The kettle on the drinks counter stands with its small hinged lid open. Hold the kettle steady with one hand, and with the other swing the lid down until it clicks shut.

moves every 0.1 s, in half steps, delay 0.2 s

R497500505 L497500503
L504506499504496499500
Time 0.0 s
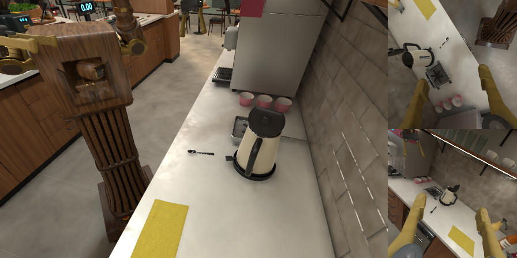C540 R406537377597519517520483404100e275531380 L497553469504592462421527555100e425490463

R497496505 L510518489508492498495
L520536474515484494500
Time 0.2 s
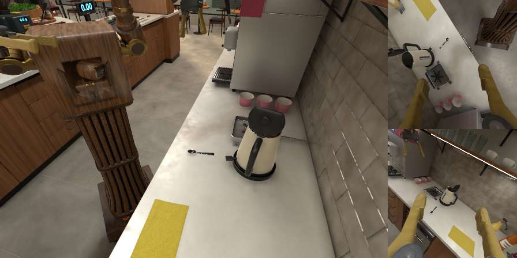C540 R406537377597519517520483404100e275531380 L497553469505592462421526555100e425490463

L529552459520476491500
L525548462520478491500e504546418
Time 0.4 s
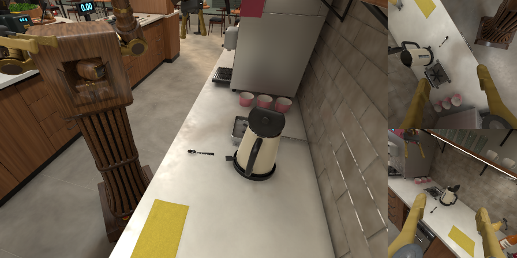C540 R406536377597519517520483404100e275530380 L499557466508594468418525552095e425492459

L515530478e501520465
Le499494513
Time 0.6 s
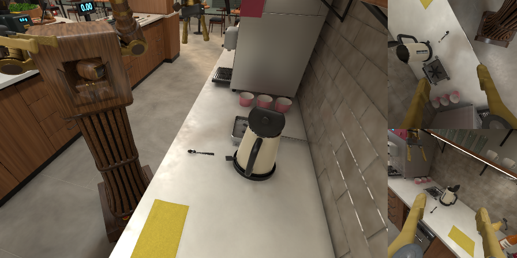C540 R406536377597519517520483404100e275530380 L501561463512596473416524548095e425495453

L500498506500498500500e499480537
L504506499501494498496e504488522
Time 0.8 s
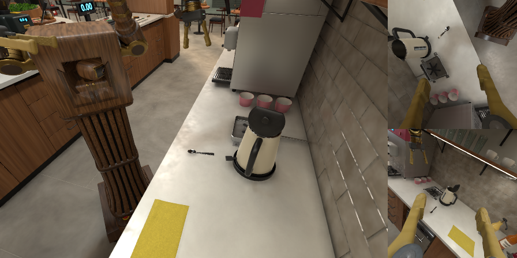C540 R406536377597519517520483404100e275530380 L502563462513596475415524547095e423494454

L520532472510484491500e508512475
L528550456515478488500e511526447
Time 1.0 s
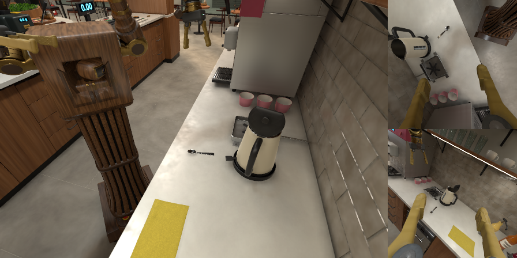C540 R406536377597519517520483404100e275530380 L502563462514596475414524546093e422492459

L521542463512482491500e515514469
Le516492514
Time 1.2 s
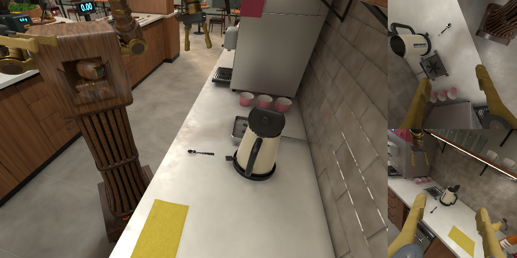C540 R406536377597519517520483404100e275530380 L505567458518596481412525542091e422493457

Le520478546
Le525476556
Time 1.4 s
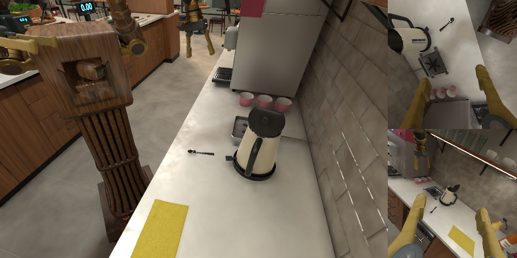C540 R406537376597519517520483403100e275530380 L506570455520597484411525539091e422492459

L505506495501496496495e528488530
L521534463508486490500e534512464
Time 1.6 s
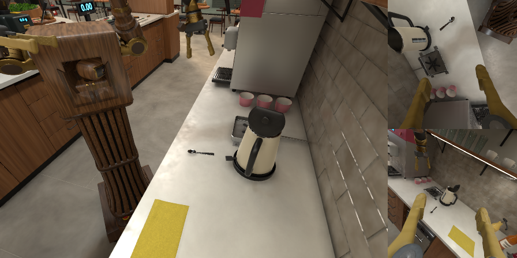C540 R406536377597519517520483404100e275530380 L506570456521596484411525538091e422489466

L535562437510474483493
L543580419509468477500
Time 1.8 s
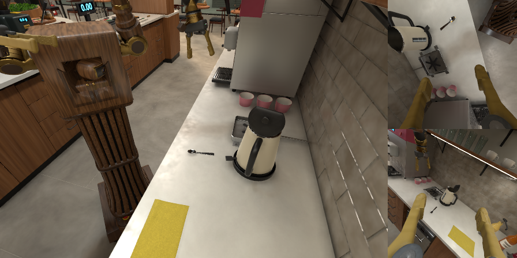C540 R406536377597519517520483404100e275530380 L507571453523596486411527536086e423488468

L545582412501466473495
L545580410495468472500e539568387
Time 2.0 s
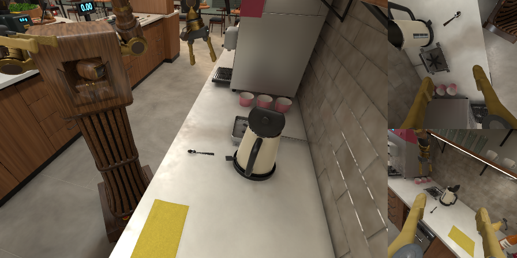C540 R406536377597519517520483404100e275530380 L511578446530595492409531529081e425492459

L542578408489470472495e546564405
L542576406482472472500e549566417
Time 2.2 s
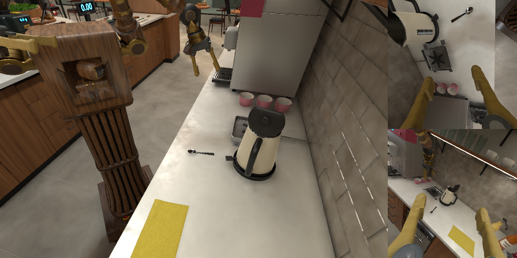C540 R406536377597519517520483404100e275530380 L515585438538592495410539520076e426496451

L539572405476474473495e550568421
L538566407471476475500e552564431
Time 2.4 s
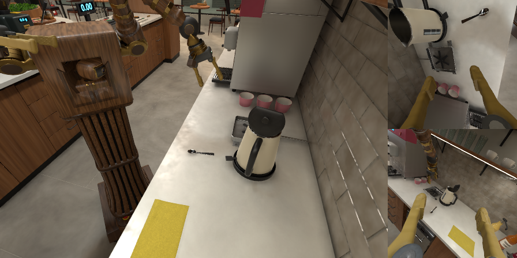C540 R406536377597519517520483404100e275530380 L519592430546589495412546510071e429500446

L534558415465478476496e564556446
L532554425461478479500e580546467
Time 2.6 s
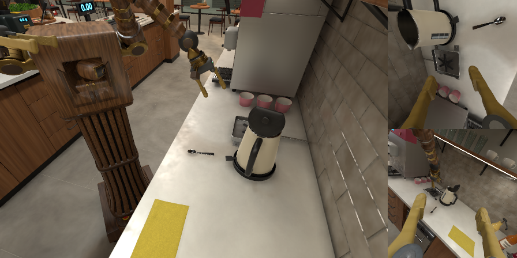C540 R406536377597519517520483404100e275530380 L523599419555583491416555497063e433503442

L530550432460480481497e598540487
L527546435461482483500e614540499
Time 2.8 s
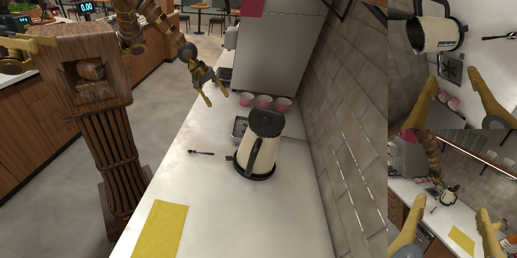C540 R406536377597519517520483404100e275530380 L526604412561578486421559485059e439505441

L524538432459484484497
L520532433457484486500
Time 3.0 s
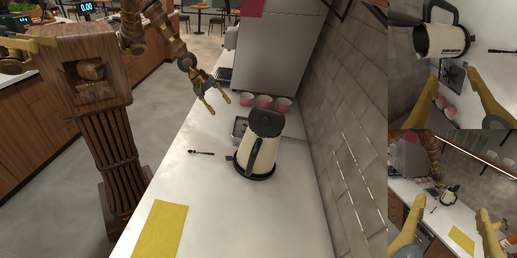C540 R406536377597519517520483404100e275531380 L528607407564575481423560477059e449505444

L519530437456484489497
L518528442456486491500
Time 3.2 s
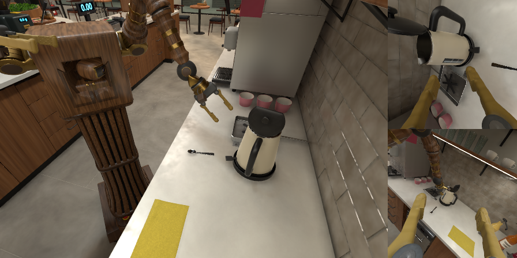C540 R406536377597519517520483404100e275530380 L530610400568569476427560466056e458508446

L517526446456486491500
L517524448455486493500
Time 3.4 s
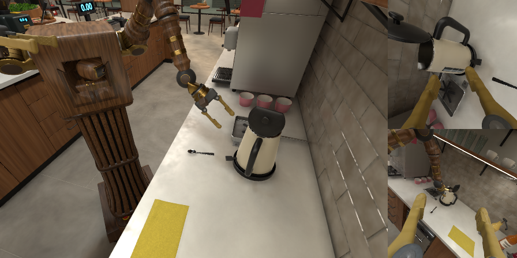C540 R406536377597519517520483404100e275530380 L531612394571564470431556455053e466512447

L515522448455486495500
L514520451455488495500
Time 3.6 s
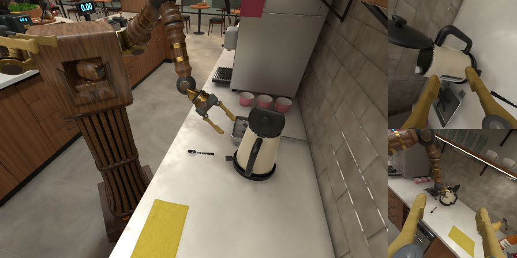C540 R406536377597519517520483404100e275530380 L532614388574558465434551445053e471517447

L513518453456488497500
L511518456456488497500
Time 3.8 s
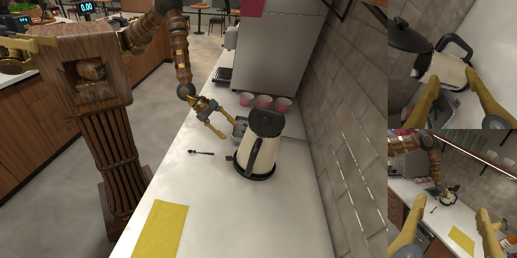C540 R406536377597519517520483404100e275530380 L534616383576552461437544436053e476522446

L512516458454488499500
L510514458455488501500
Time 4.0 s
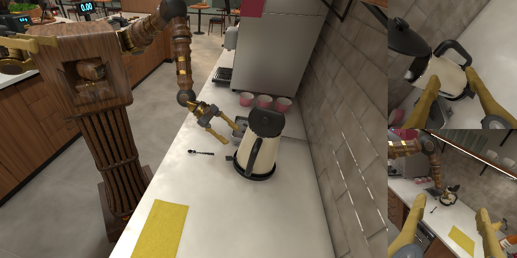C540 R406536377597519517520483404100e275530380 L535618379578546457440535428053e479527445

L508512461457488501500
L507510463459490502500
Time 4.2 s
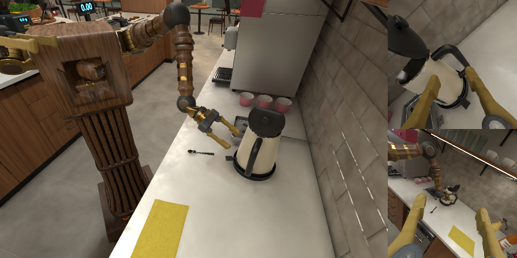C540 R406536377597519517520483404100e275530380 L536619375579540454443524422053e482532445

L506510467463490501500
L504506474469492502500
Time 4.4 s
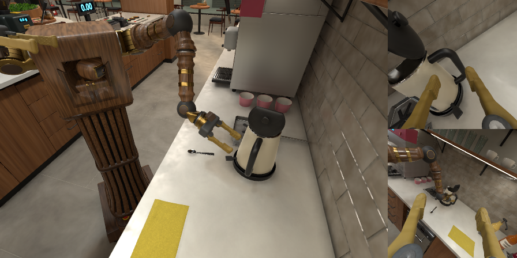C540 R406536377597519517520483404100e275530380 L537620370581534452446511417053e483537443

L502504485478496502500
hold
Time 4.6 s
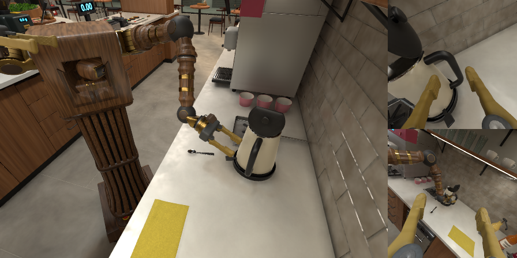C540 R406536377597519517520483404100e275530380 L537621367582530452448503414053e484541442

hold
L499498504
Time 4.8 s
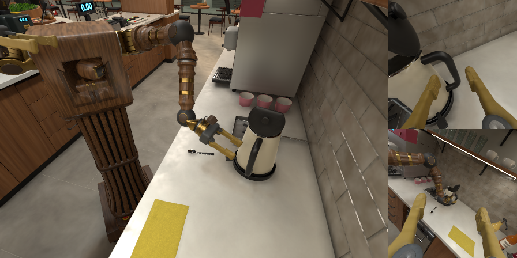C540 R406536377597519517520483404100e275530380 L537621366582528451448500414053e484543442

hold
hold
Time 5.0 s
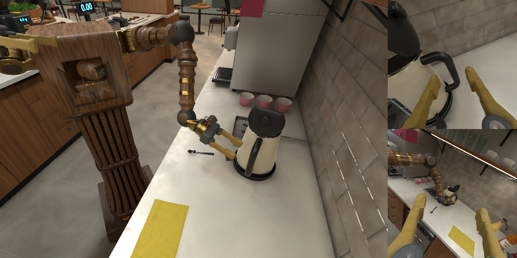C540 R406536377597519517520483404100e275530380 L537621366582528450448500414053e485543442

hold
hold
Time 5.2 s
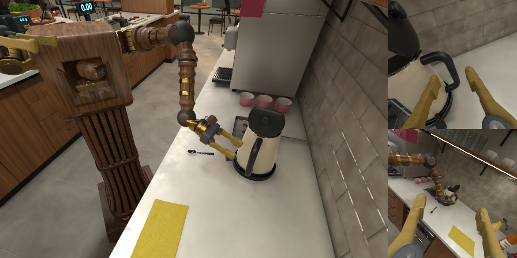C540 R406536377597519517520483404100e275530380 L537621366582528450448500414053e485543442

L498496507
hold
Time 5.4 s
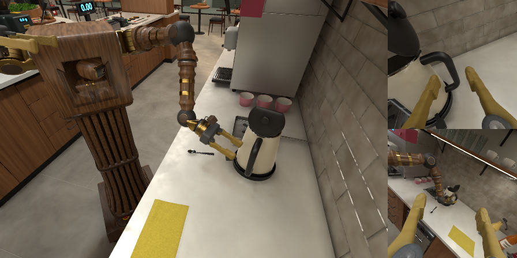C540 R406536377597519517520483404100e275530380 L537621366582528450448500415053e485543442

L498496507
hold
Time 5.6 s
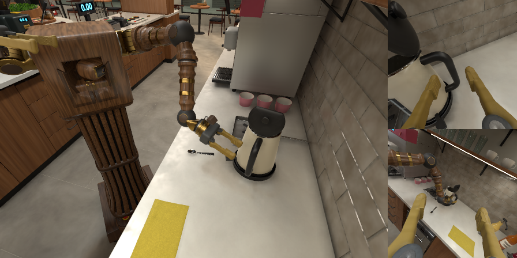C540 R406536377597519517520483404100e275530380 L537621366582528450448500415053e485543442

hold
L514502498500498500500e489536474
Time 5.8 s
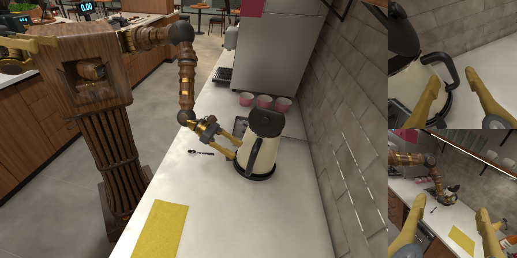C540 R406536377597519517520483404100e275530380 L537621367582528450448500415053e485543442

L530508490
L548516479
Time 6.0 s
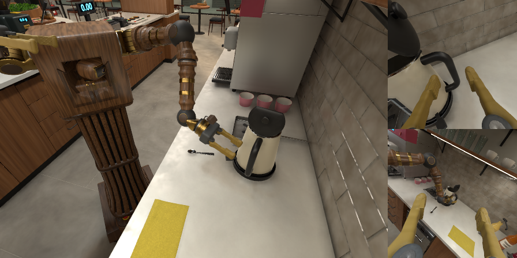C540 R406536377597519517520483404100e275530380 L538621366582528450448500414053e484543442

L557518475
L556518477
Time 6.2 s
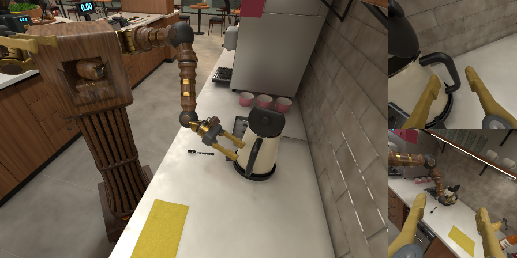C540 R406536377597519517520483404100e275530380 L542623364582528451449500414053e484546441

L547514482
L538510486
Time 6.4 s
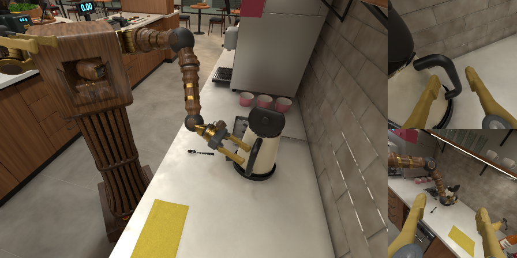C540 R406536377597519517520483404100e275530380 L547625361582528451449500414053e485550440

L530508488
L519504495
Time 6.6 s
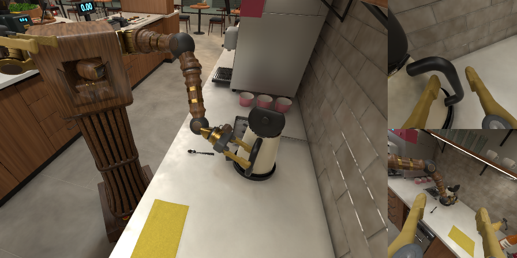C540 R406536377597519517520483404100e275530380 L551626359582528451449500414053e485554439

hold
L500496506499498498500
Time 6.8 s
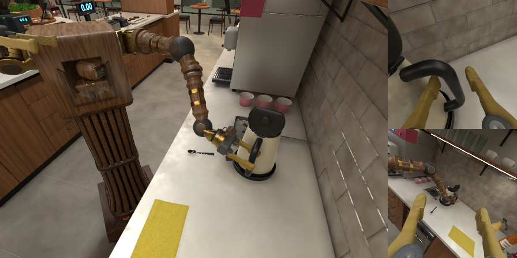C540 R406536377597519517520483404100e275530380 L554627358582528451449500414053e485556438

L496498509499498498460
L498498509499498498460
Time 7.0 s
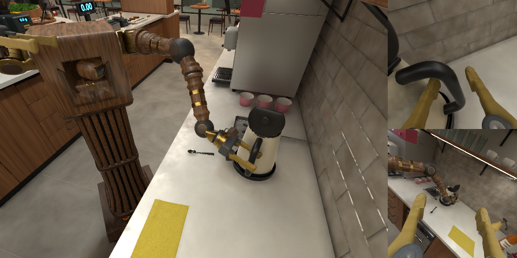C540 R406536377597519517520483404100e275530380 L554627358582528451449500414053e485557438

L498498509502500499460
L498498509502500499470
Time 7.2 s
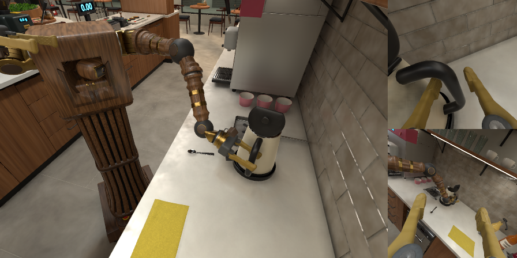C540 R406536377597519517520483404100e275530380 L554627358583527451449500414020e485557438

hold
hold
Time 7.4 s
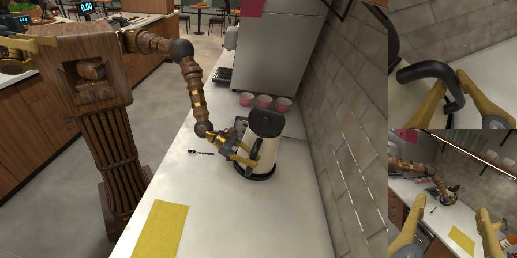C540 R406536377597519517520483404100e275530380 L554627358583528451449500414015e485557438

hold
hold
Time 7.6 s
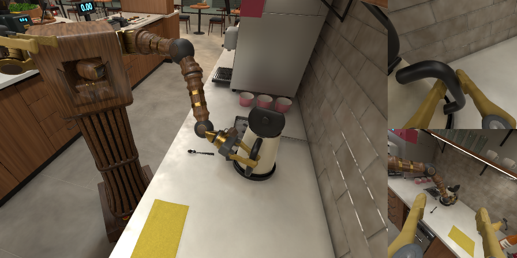C540 R406536377597519517520483404100e275530380 L554627358583528451449500414015e485557438

L498494507507502496500
L498492507513504493500
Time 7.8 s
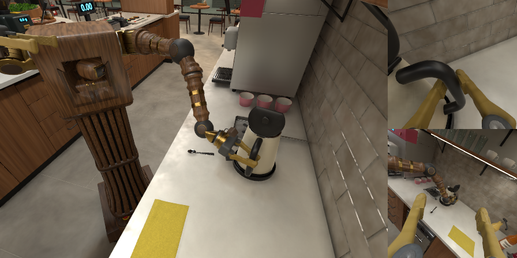C540 R406536377597519517520483404100e275530380 L554627358583528451449500414015e485557438

L498490509522506488500
L501484510527506485500
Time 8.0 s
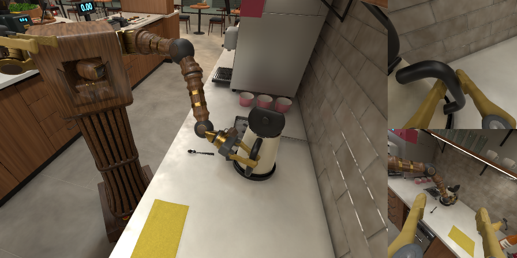C540 R406536377597519517520483404100e275530380 L554627357582528450448501414015e485557438

L501472512528506482500
L499458511527506483500
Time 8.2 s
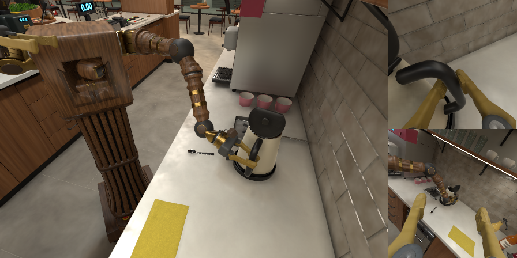C540 R406537376597519517520483404100e275530380 L554628357582529450446506416015e484556438

L497450511523504484500
L495450514521502486500
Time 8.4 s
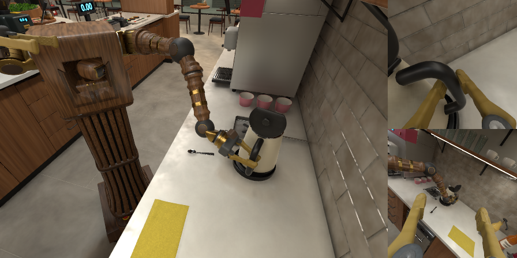C540 R406536377597519517520483404100e275530380 L554624357581529450444514418015e484554438

L497460513
hold
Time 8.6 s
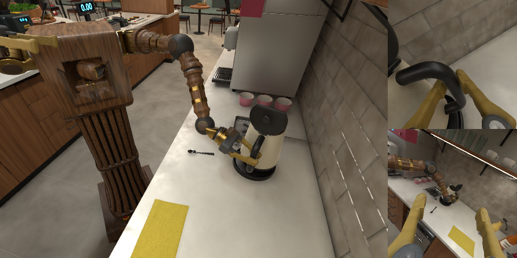C540 R406536377597519517520483404100e275530380 L554622357582529450444517419015e483551438

hold
L497492513510498491500
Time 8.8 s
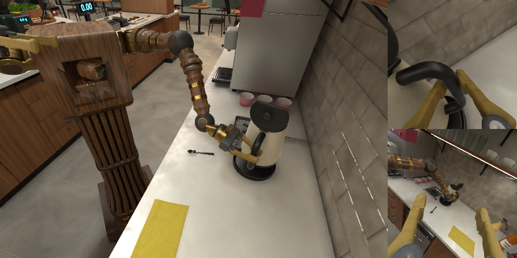C540 R406536377597519517520483404100e275530380 L554620357582529450444518419015e483549438

L497492513514498490500
hold
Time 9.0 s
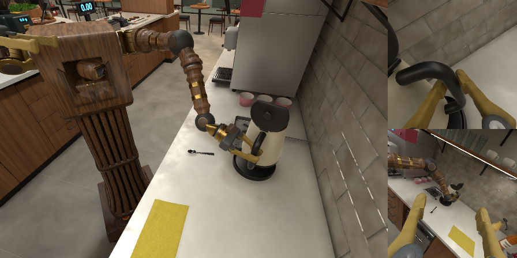C540 R406537377597519517520483404100e275530380 L554620357582529450444518419015e483549438

L495490512512500491500
hold
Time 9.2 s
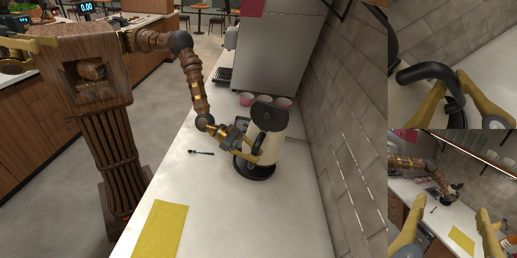C540 R406537377597519517520483404100e275530380 L554620357582529451445520419015e483550438

hold
R498502501501500502500 L479492507507502496500
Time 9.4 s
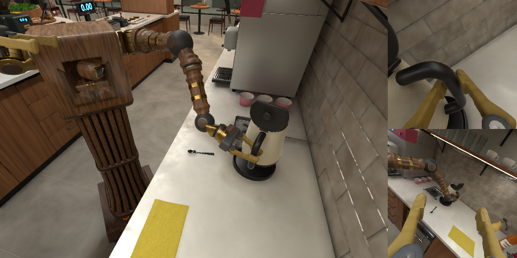C540 R406537377597519517520483404100e275530380 L554620357582528451444521419015e483550438

R505508495502498506495 L459492500504504499500e482520480
R512516489504496509500 L434494492497506503500e480514480
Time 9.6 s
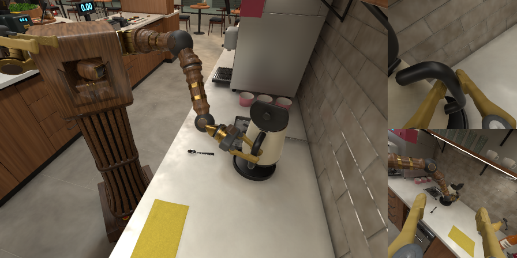C540 R406537376597519517520483404100e275530380 L553620357582528450444520420015e483549438

R516520483505496511491 L418496486493508504500e480514478
R521526478505494513500 L405496483491512504500e478516473
